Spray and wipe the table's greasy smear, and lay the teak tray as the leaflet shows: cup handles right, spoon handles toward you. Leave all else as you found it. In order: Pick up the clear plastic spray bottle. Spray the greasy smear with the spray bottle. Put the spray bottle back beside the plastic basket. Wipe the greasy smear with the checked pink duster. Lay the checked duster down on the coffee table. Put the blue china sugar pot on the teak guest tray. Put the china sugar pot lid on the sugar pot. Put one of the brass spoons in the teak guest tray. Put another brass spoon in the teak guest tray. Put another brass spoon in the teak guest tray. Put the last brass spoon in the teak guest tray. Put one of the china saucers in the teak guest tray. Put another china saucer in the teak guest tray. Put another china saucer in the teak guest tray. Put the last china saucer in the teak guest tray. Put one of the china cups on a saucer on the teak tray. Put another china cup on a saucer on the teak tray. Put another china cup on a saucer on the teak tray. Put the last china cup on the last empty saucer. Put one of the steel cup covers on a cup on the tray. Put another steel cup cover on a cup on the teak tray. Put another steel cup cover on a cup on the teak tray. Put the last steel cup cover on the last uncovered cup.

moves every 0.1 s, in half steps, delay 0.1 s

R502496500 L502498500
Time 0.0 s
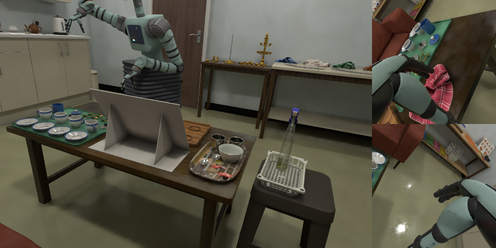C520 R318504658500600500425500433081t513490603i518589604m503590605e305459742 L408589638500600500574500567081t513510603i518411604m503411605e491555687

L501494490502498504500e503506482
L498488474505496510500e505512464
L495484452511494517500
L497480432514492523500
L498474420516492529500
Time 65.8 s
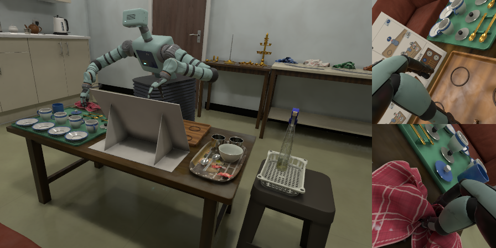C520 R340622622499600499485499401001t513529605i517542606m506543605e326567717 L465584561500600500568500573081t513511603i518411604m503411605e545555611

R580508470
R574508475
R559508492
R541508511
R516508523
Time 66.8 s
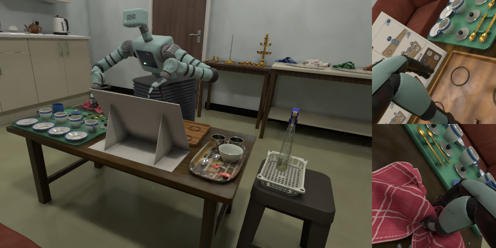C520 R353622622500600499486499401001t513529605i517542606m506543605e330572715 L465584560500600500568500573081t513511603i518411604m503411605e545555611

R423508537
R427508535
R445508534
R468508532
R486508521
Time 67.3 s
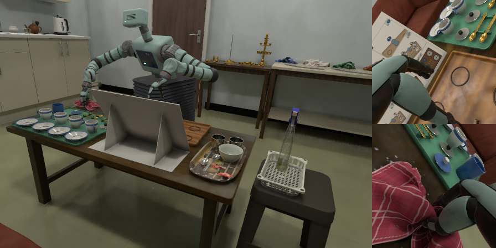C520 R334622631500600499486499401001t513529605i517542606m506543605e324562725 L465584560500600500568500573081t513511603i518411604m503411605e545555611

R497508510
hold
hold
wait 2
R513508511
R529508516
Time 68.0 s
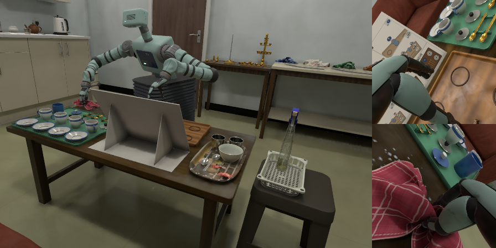C520 R332622633500600499485499401001t513529605i517542606m506543605e323561728 L465584560500600500568500573081t513511603i518411604m503411605e545555611

R550508502
R567508483
R578508471
R582508470
R584508470
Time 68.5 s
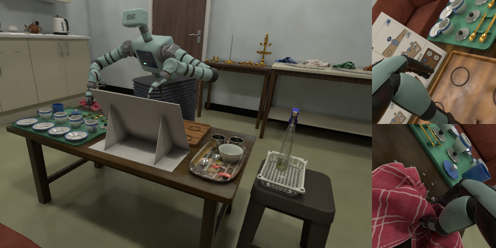C520 R345622631499600499485499401001t513529605i517542606m506543605e326567724 L465584561500600500568500573081t513511603i518411604m503411605e545555611

R582508470
R568508479
R553508494
R533508512
R512508529
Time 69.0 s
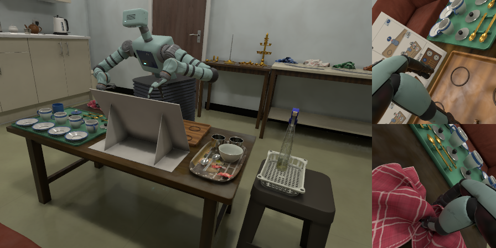C520 R363622624499600500485499401001t513529605i517542606m506543605e333576714 L465584560500600500568500573081t513511603i518411604m503411605e545555611

R481508535e486486531
R453508535
R433508535
R423508537
R421508536
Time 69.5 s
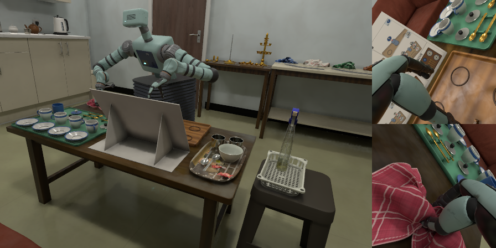C520 R356622632500600499486499401001t513529605i517542606m506543605e329571723 L465584560500600500568500573081t513511603i518411604m503411605e545555611

R423508535
R432508527
R445508516
R463508489
R476508466
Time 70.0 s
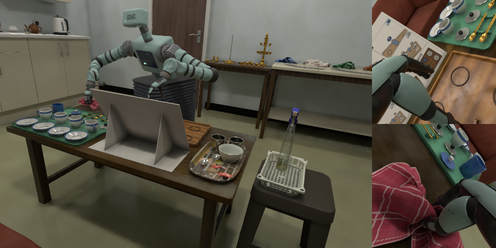C520 R337622639500600499486499401001t513529605i517542606m506543605e324561732 L465584561500600500568500573081t513511603i518411604m503411605e545555611

R497508458
R519508457
R547508463
R571508467
R583508468
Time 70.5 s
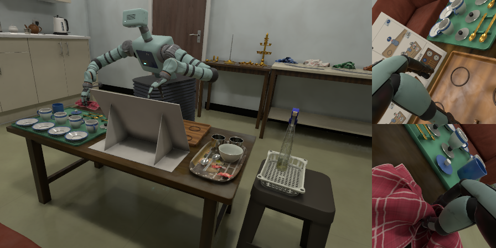C520 R338622628499600500485500401001t513529605i517542606m506543605e325565723 L464584561500600500568500573081t513511603i518411604m503411605e545555611

R584508468e528536450
R584508468
R584506468500502498500
R589504466500504498500
R593500463500508500500
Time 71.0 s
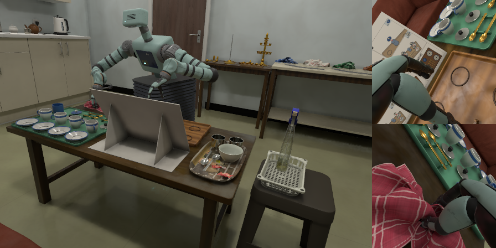C520 R359622619500600500485500401001t513529605i517542606m506543605e332574710 L465584561500600500568500573081t513511603i518411604m503411605e545555611

R599492459500512500500
R603486455500512500500e566528422
R601482455498512500500e572520423
R595482459498514500500e575516431
R577486467500512500500
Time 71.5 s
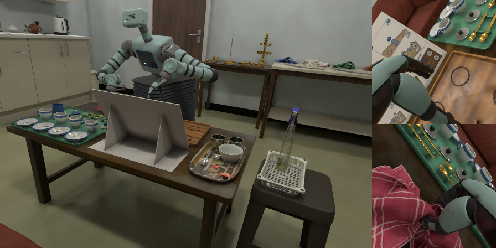C520 R385620607500600500475500403001t512529605i517542606m506543605e348582691 L465584560500600500568500573081t513511603i518411604m503411605e545555611

R558492476500508500500
R535504486
R516512495498502500500
R506508500
R502502502
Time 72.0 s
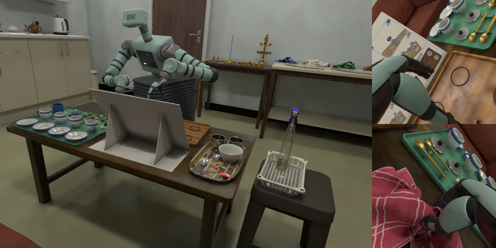C520 R399620601500600500468500405001t512529605i517542606m506544605e360584682 L465584560500600500568500573081t513511603i518411604m503411605e545555611

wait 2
Rt505534482i498478488
Rt503521491i499490495m498498497
Rt501493500i501518502m498518501
Rt500472500i500530501m499529501
Rt501466500i501534499m499531500
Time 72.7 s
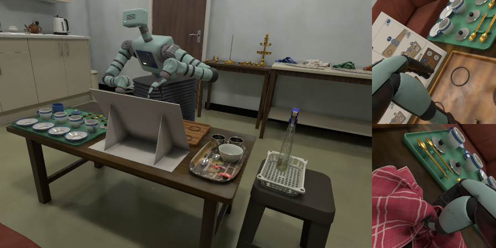C520 R399621601500600500468500405004t512531604i517546606m505548605e361585682 L465584560500600500568500573081t513511603i518411604m503411605e545555611

Rt500475499
Rt500490499i500510498
hold
R500494502
R500484502
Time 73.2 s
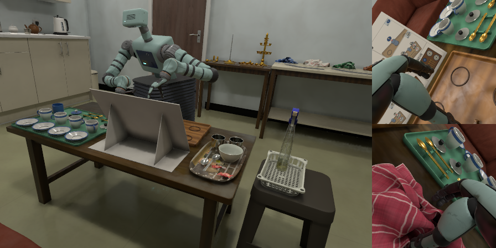C520 R399621601500600500468500405068t513499604i518579605m504579605e361585682 L465584560500600500568500573081t513511603i518411604m503411605e545555611

R500472502t500501500
R500466502
R502462502
R502452502e497488486
R500436502e497484482
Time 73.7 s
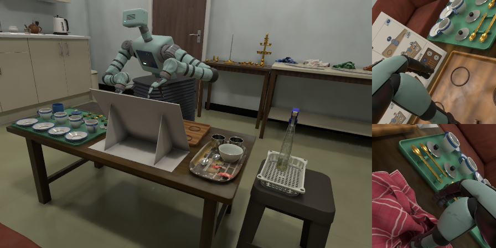C520 R399614601500600500468500405067t513500604i518579605m504579605e361584681 L465584560500600500568500573081t513511603i518411604m503411605e545555611

R496420504500502500500e498480478
R491412509e484466473
R478424521500502500500e471468486
R464442533502504500500e467484508
R444464550
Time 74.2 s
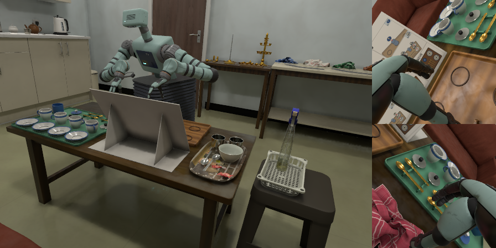C520 R397594603500600499467499406067t513500604i518579605m504579605e357578676 L465584560500600500568500573081t513511603i518411604m503411605e545555611

R431480561
R423486567500502502500
R421488571500504500500
R421490571502504500500
R421492571
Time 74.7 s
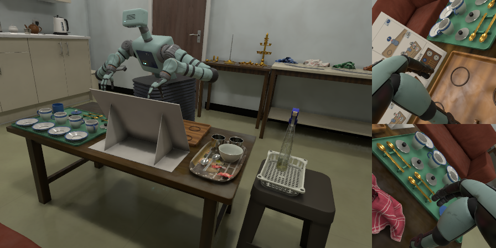C520 R378588619500600499465499406067t513500604i518579605m504579605e344579691 L464584560500600500568500573081t513511603i518411604m503411605e545555611

R421492569502502500500
R423492569502504500500
R421490571
R421490571
R423490571500502502500
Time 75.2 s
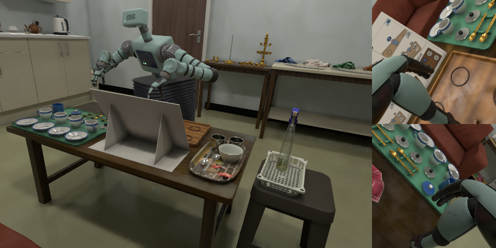C520 R357586637500600500462500407067t513500604i518579605m504579605e332575717 L465584560500600500568500573081t513511603i518411604m503411605e545555611

R423490569500504502500e493478598
R431492561e502482584
R442492552502502500500e505482569
R457494539
R472496524
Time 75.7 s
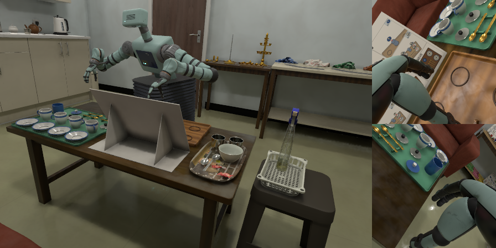C520 R338584654500600500461500408067t513500604i518579605m504579605e330569743 L464584560500600500568500573081t513511603i518411604m503411605e545555611

R487496513
hold
hold
R500498500
hold
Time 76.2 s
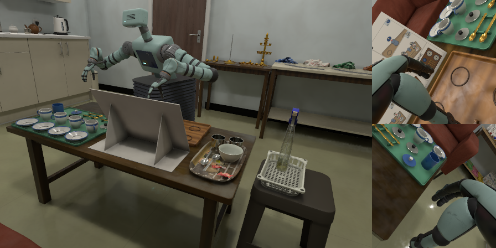C520 R334584658500600500461500408067t513500604i518579605m504579605e331567747 L464584560500600500568500573081t513511603i518411604m503411605e545555611

B502498505
B505496515
B508494526
B511492536
B514490545
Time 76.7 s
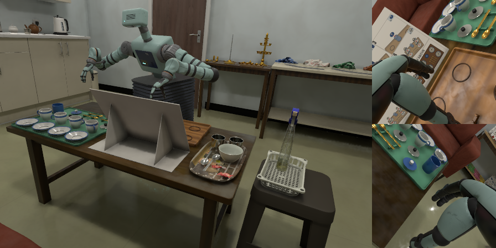C520 R334584652500600500465500406067t513500604i518579605m504579605e327567741 L469584560500600500565500576081t513511603i518411604m503411605e547555614

B516488554
B519486561
B521484568
B523484573
B524483576
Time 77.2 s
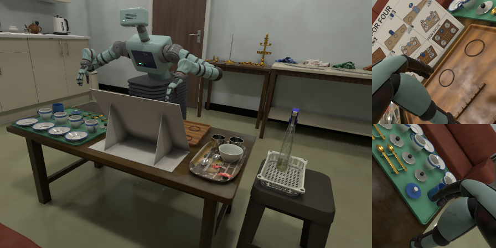C520 R339584623500600500485500401067t513500604i518579605m504579605e313567708 L490584562500600500548500588081t513511603i518411604m503411605e555555631

B525483577
B525483578
B524483578
B523483575
B523484571
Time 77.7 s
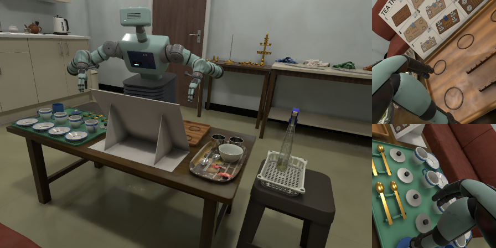C520 R356584585500600500515500401067t513500604i518579605m504579605e306567659 L518584571500600500520500598081t513511603i518411604m503411605e560555656

B521485565
B518487559
B516489551
B513490542
B510492532
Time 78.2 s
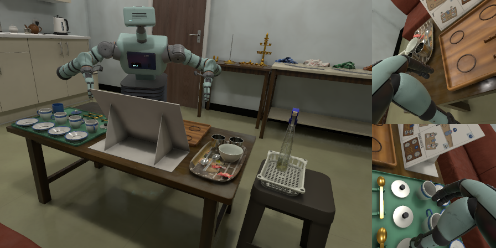C520 R377584559500600500538500407067t513500604i518579605m504579605e311567620 L537584585500600500496500600081t513511603i518411604m503411605e558555677

B507495521
B503498511
hold
hold
hold
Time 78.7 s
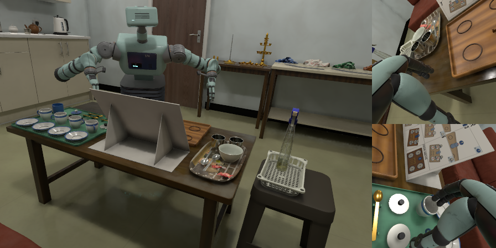C520 R384584553500600500545500410067t513500604i518579605m504579605e314567608 L543584590500600500489500599081t513511603i518411604m503411605e556555684

hold
hold
hold
R496496504
R481498509500496500500t500496500i500504500m500504500
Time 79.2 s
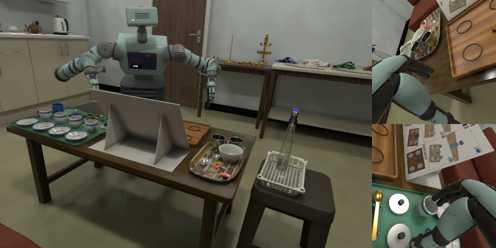C520 R384584553500600500544500410067t513500604i518579605m504579605e314567608 L543584589500600500489500599081t513511603i518411604m503411605e556555683

R461498515500490500500
R436496524500484500500e467496568
R418498530500482500500e466498588
R407498535500478500500e471500596
R401498537500476500500e479502593
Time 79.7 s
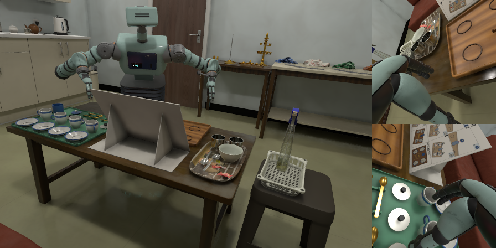C520 R371584558500600500554500416075t513496604i518583605m504583605e307566623 L543584589500600500489500599081t513511603i518411604m503411605e556555683

R399498537500476502500e488502585
R399500535500478502500e495500574
R399498537502478500500e498496562
R399500539502476502500e496492550
R399500537502476502500e497488540
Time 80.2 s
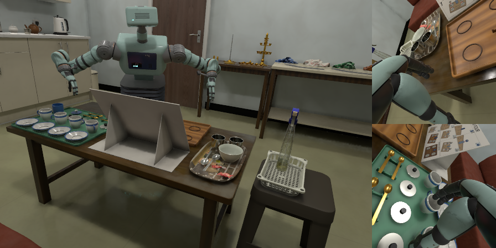C520 R344584568501600499571499430075t513496604i518583605m504583605e304567647 L543584590500600500489500599081t513511603i518411604m503411605e556555683

R401504535502476502500e496486530
R414518532502478500500e500496522
R430536527502484500500
R451552519502488502500
R471562512
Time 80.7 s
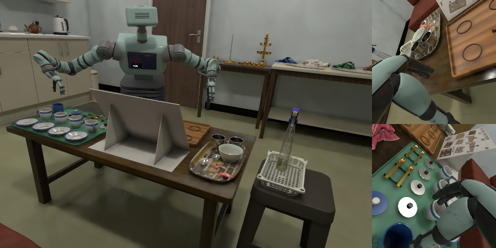C520 R320588577501600500584499445075t513496604i518583605m504583605e305566656 L543584589500600500489500599081t513511603i518411604m503411605e557555683

R488552505500496502500
R496534502
R500516502
hold
hold
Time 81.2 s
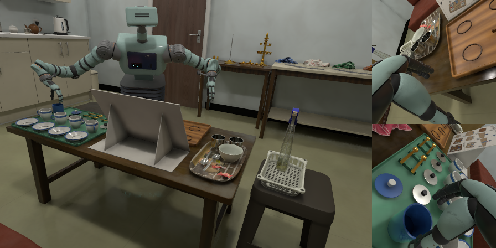C520 R316600578500600500586500449075t513496604i518583605m504583605e308572657 L543584589500600500489500599081t513511603i518411604m503411605e557555683

hold
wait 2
R502498500
hold
R502496502
hold
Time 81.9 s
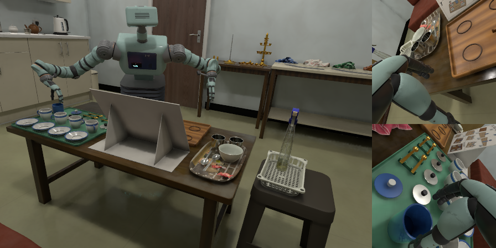C520 R316600578500600500586500449075t513496604i518583605m504583605e309572657 L543584589500600500489500599081t513511603i518411604m503411605e557555683

hold
R502516502e510518497
R502534504e518528497
R502540502e520528497
R502540502e520526495
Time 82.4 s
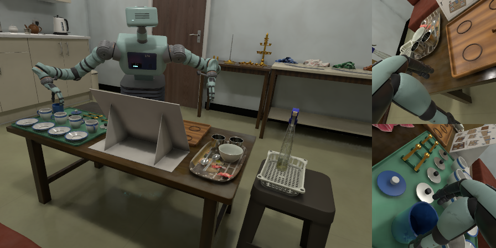C520 R316605578500600500586500449075t513496604i518583605m504583605e311575657 L543584589500600500489500599081t513511603i518411604m503411605e557555683

R500532502
R500520502
R502508502
hold
hold
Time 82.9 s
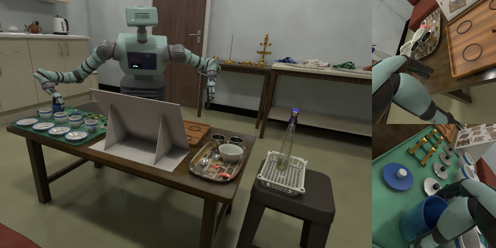C520 R317612578500600500586500449075t513496604i518583605m504583605e314579657 L543584589500600500489500599081t513511603i518411604m503411605e557555683

hold
Rt500505500i500494500m500495500
hold
Rt500505500i500494500m500495500
Rt500504500i500494500m500495500
Rt500505500i500494500m500495500
Ri500494500m500495500
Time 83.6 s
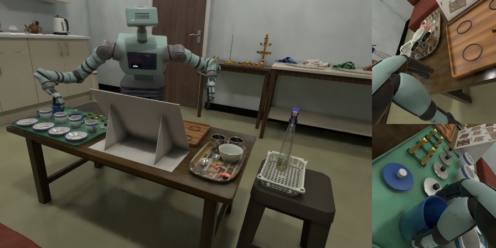C520 R317612578500600500586500449062t513502605i518575605m504577605e314579657 L543584589500600500489500599081t513511603i518411604m503411605e557555683

Rt500504500i500494500m500495500
Rt500501500i500499500m500495500
Rt500499500m500498500
Rt500506500i500497500
Rt500512500i500493500m500498500
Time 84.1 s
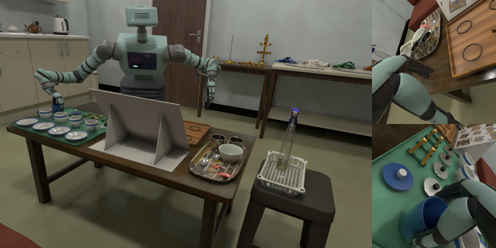C520 R317612578500600500586500449055t513504605i518571605m504571605e314579657 L543584589500600500489500599081t513511603i518411604m503411605e557555683

Rt501516499i500490499m500497499
R500486500m500496499
R500466500t501515499i499490499m500494499
R500440502
R500414502e466454498
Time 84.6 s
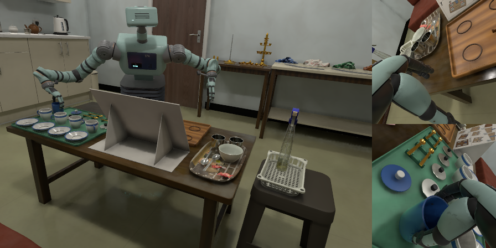C520 R317609578500600500586500449052t513506605i518570605m504571605e313577657 L543584589500600500489500599081t513511603i518411604m503411605e557555683

R508406499e467450492
R523410494500502500500e469452488
R543424489500504498500e475462482
R566446481500504498500e484480475
R584468476500506500500e492494465
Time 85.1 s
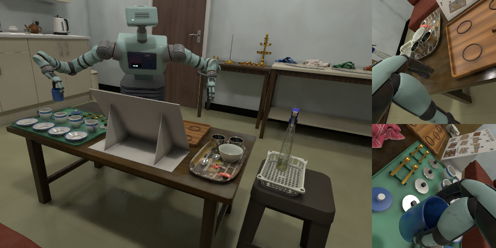C520 R322587577500600500585500447052t513506605i517570605m503571605e304565656 L543584590500600500489500599081t513511603i518411604m503411605e557555683

R598486473500508498500e499504458
R604494471500508498500e502508448
R604498469498506498500e502508438
R604498469498506498500e505504430
R606496469498508498500e508502420
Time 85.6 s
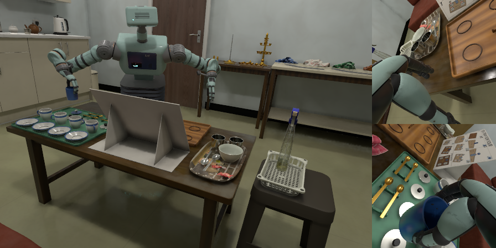C520 R348583569500600501581501442052t513506605i517570605m503571605e303564643 L543584589500600500489500599081t513511603i518411604m503411605e557555683

R606494469498508498500e514500413
R604496469498508498500e523502405
R606496469498508500500t499515499e533504400
R607496468498508498500e545512397
R607494468496506498500e557518400
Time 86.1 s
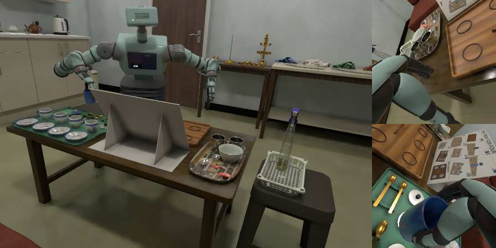C520 R377583560499600501577502436052t513506605i517570605m503571605e307564619 L543584589500600500489500599081t513511603i518411604m503411605e557555683

R606496469498506498500e571522403
R606494469498506498500e583524410
R606494469498508498500e592524416
R606494469498508498500e598520425
R608494470498506498500e603516435
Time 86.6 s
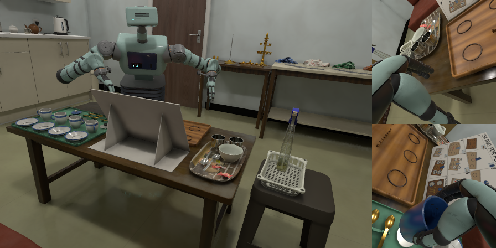C520 R405583551500600501572501431052t512506605i517570605m503571605e326568593 L543584589500600500489500599081t513511603i518411604m503411605e557555683

R608494470498506500500
R606496469498508500500
R606496469496508498500
R606496469496506498500t502514499
R606494469498506500500
